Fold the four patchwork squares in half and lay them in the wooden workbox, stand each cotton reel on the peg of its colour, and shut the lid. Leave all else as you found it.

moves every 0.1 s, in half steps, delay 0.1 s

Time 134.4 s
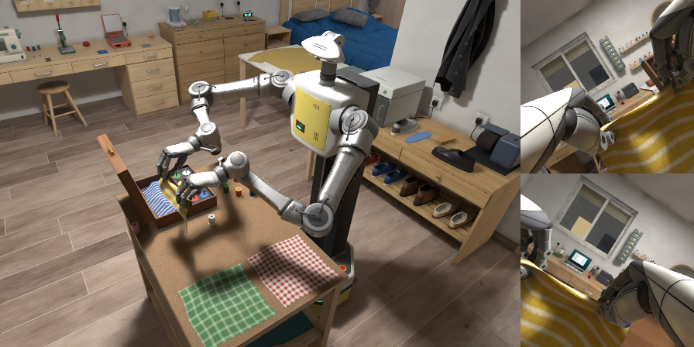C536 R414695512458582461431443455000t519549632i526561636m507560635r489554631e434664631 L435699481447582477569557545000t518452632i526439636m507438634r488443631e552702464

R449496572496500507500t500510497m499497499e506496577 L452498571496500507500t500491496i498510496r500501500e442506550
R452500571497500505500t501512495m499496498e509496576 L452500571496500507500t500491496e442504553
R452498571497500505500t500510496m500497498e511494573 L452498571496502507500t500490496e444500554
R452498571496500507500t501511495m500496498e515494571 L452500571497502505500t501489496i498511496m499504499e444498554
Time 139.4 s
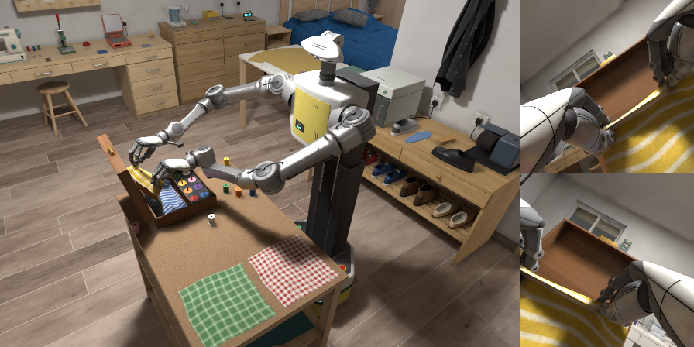C536 R369713557453569445448428454000t519551633i528560636m505559635r489553631e448684671 L396718531439569461552572546000t518452633i523439636m506442634r488447631e512694511

Rt503527486 Lt503472485
Rt503527485 Lt503472485
Rt503527485 Lt503472485
R501494498500502500500t503527485 L499496497500502500500t503472485
R498494496500504500500t503527485 L495494494t503472485e494484498
R496492492499504502500t503527485 L489492488500504500500t503472485e490476493
R494492491501506503500t502522489i493481492m501493496 L484492484500506500500t503472485e490476493
R499500494502508501500t501515494i494485495m501495498 L487500487501506498500t503472485e495482494
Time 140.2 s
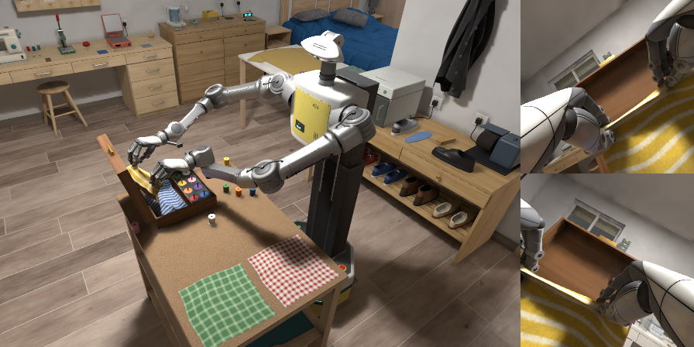C536 R368712557453569445447428455000t519551632i528560636m505559635r489553631e447683670 L394718531439569461553572545000t518452633i523439636m506442634r488447631e511691510

R506508502502508497500t500510496i495488496m500497498 L496508492502508497500t503472485e500496493
R515520510504506493500t501510496 L506516499504508493500t503472485e506506492
R523522513506504495500t501511496i496486495m500496498r500499501 L515520506507504493500t503472485e508510496
R528522516507504493500t501511496 L522520510507502493500t502476488i499520491m500506497
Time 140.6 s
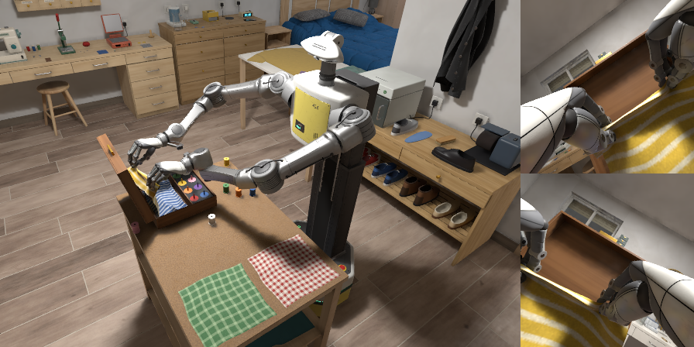C536 R368714557451570448444429457000t519550633i527561637m506559635r489553631e446680670 L392719529438570465556571543000t518452633i523439637m506442634r488447631e511690507

R529520517507502490500t501511496 L527518514506502492500t501484493i500516494m500504498
R531516519507502490500t501511495 L529514515507502490500t501489496i499513495m500503499
R531516519510502490500t501512495 L530512516508502488500t501489496
R529518517510502490500t501511495 L530514516511502488500t501489496
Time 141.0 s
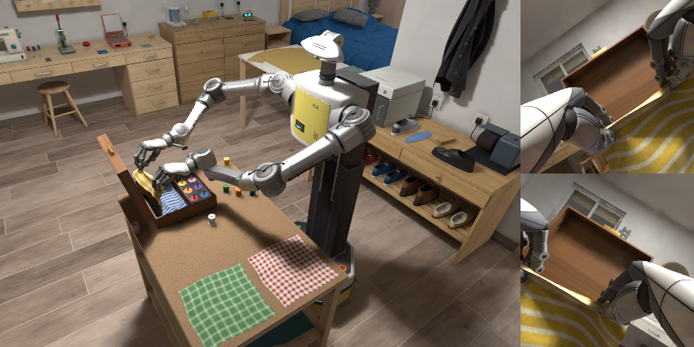C536 R374720561455576453438435455000t519550633i527561637m506559635r489552632e446675673 L397724532443576470562564545000t518452633i527440636m506441635r488447631e513692505

R528518516511500488500t501514494i495485494m500495498 L529516515511502488500t501489496
R526522515511500488500t501511496i496486495m500496498 L527518514509500487500t501489495
R524520514511500488500t501514494i496485494m500495498e494472501 L525520512509500487500t501489495
R522522515509500487500t501512495i496485495m500496498e494476498 L523520513509500487500t501489495
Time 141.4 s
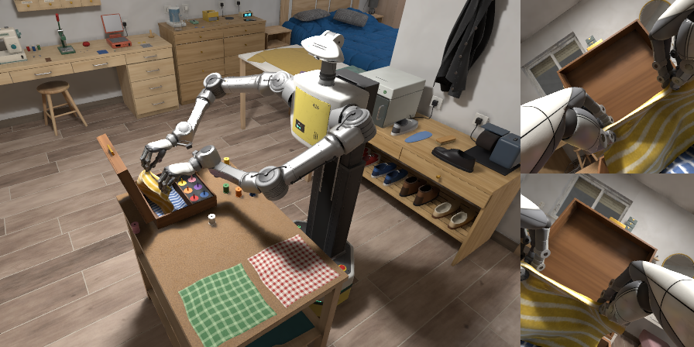C536 R379724564461583459433444451000t519550633i527561637m506559635r489552632e446670675 L403728535450583476568555549000t518452633i526440636m506441635r488447631e515695504

R519520511509500487500t501515493i495483493m500495497e493476496 L521518512509500487500t501489496e501502503
R518520510511500488500t502519492i495481493m500494497 L518518510508498488500t501488495e499502504
R513514509510500490500t502522489i495480491m500493496 L515514506508498491500t501486495i497513495m500504498e499502504
R511512505506500492500t503525487i494478490m499492496 L512512503507500493500t501489496i497512496
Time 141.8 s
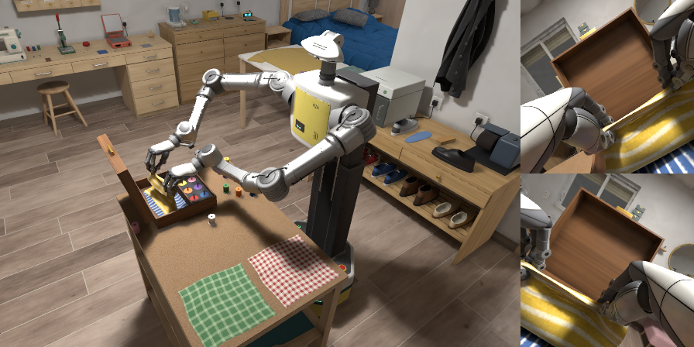C536 R383729567468588464429453448000t519550633i527561637m506559635r489552632e445665675 L406732538457588481572546552000t518452633i526440636m506441635r488447631e515696504

R508508503503500495500t503528485i493476489m499491495 L511506502504500493500t501486495i497513495
Rt502524488i493480491m500492496 L506504502t501483493i496515494m500505498
R502498501503500499500t502521490i491484493 L504500501t502480491i496517493m500506497
Rt502524488i490482493m500491496 Lt502477489i496519492m499507497
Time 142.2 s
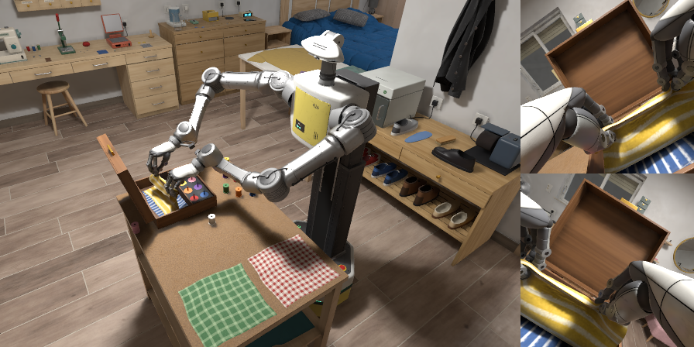C536 R385732568473591467426459446000t519551633i531558636m506559635r489552632e444663675 L408735539462591484574540554000t518452633i526440637m507441635r488447631e516697504

Rt503527485i489481491m499490495 Lt503474487i495521491m499508496
Rt503527485i490479491 Lt503472485i494522490m499509495
Rt503527485i491479490 Lt503472485
Rt503527485i492478490 Lt503472485i499524489
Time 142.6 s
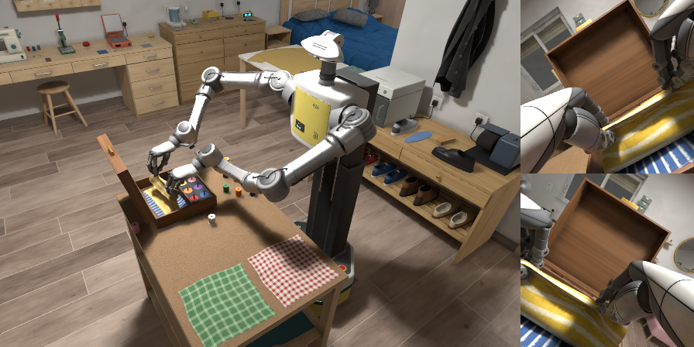C536 R385732568473591468426459446000t519552632i529559637m506560635r489552632e444662675 L408735539462591484574540554000t518451633i521438637m506442634r488447631e516697504

Rt503527485 Lt503473485i493521490
Rt503527485i495475489 Lt503473486i491520491
Rt503527486 Lt503474486
Rt503527485 Lt503474486i495523490
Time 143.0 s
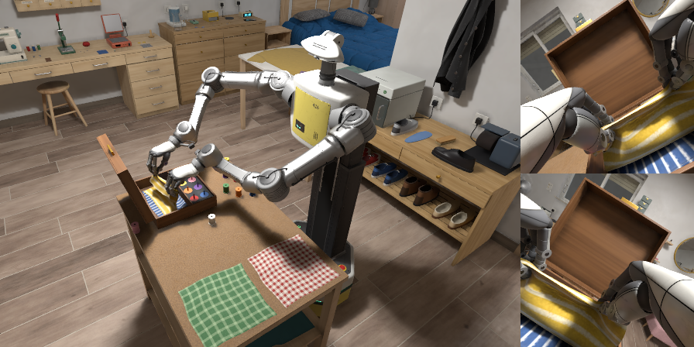C536 R385732568473591468426459446000t519552632i525562637m506559635r489552632e444662675 L408735539462591484574540554000t519450632i526439637m506442634r488447631e516697504

Rt503527485 Lt503474486
Rt503527485 Lt503474486
Rt503527485 Lt503474486
R503498499t503527485 Lt503474486
R506498502500500500500t503527485 L506496499501500498500t503474486
R508498506502498497500t503527485 L511496502502500497500t503474486
R513496509504498493500t503527485 L514498507505500496500t503474486
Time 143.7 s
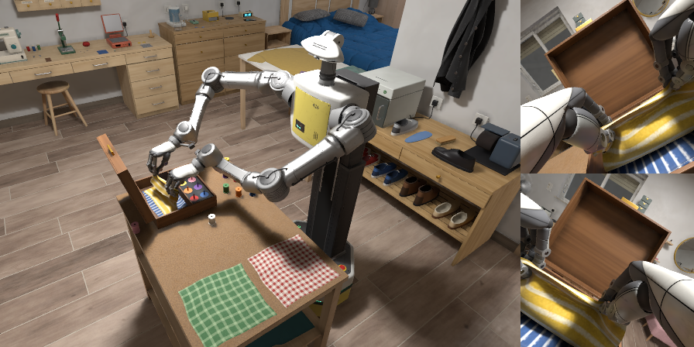C536 R385732568474591468426460446000t519552633i524563638m506558635r489552632e444662675 L409735539462591485574540554000t519450632i524438637m505442634r488447631e516697504

R518496512507500493500t503527485 L519500511507500493500t503474486
R522498515510500490500t503527485 L524500511510500490500t503474486
R523502516512498486500t503527485 L525502512512498486500t502477488i497522490m500507497
R520506513513498485500t503527485 L524506511511498483500t503474486i497524489
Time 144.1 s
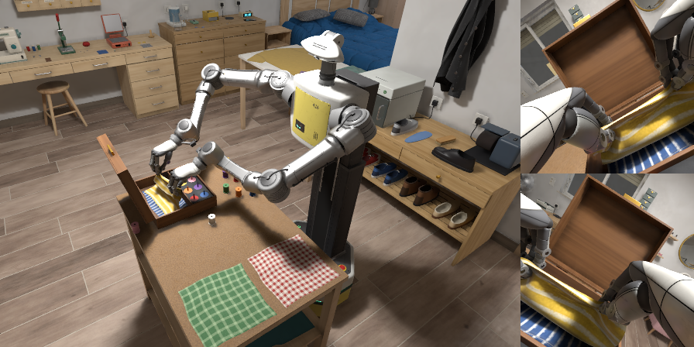C536 R388733571479594472424466444000t519552632i524563638m506559635r489552632e444657675 L412736542467594489576533556000t519450632i524438637m505442634r488447631e516698504

R518512512513500485500t503527485i496473488 L519508511511500483500t503474486
R513516509514500483500t503527485 L516512508513500485500t503474486m501507497
R509518504514500483500t503527485 L511516505513500485500t503474486
R504520498513500485500t503527485 L504518498511500483500t503474486
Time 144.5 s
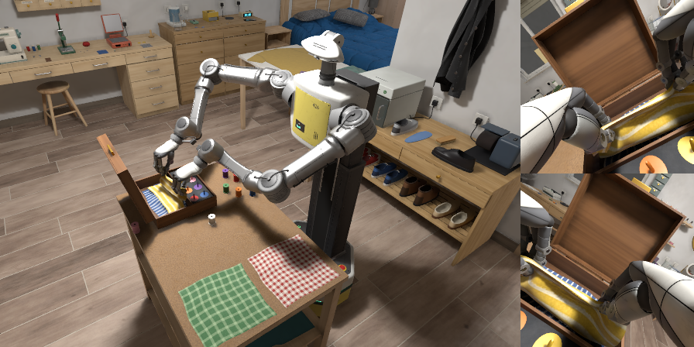C536 R392736574491598480422481441000t519552632i525563638m506559635r489552632e442651673 L416738544478598497579519559000t519450632i523437637m506443634r488447631e517699504

R498522496513500485500t503527485 L497518493511500483500t503474486e490488508
R493524493513500485500t503527485 L491520492513500485500t503474486e487486508
R488524489513500485500t503527485e477472431 L490520490513500485500t503474486
R486522488512500486500t503527485e479472430 L487516487512500486500t503474486
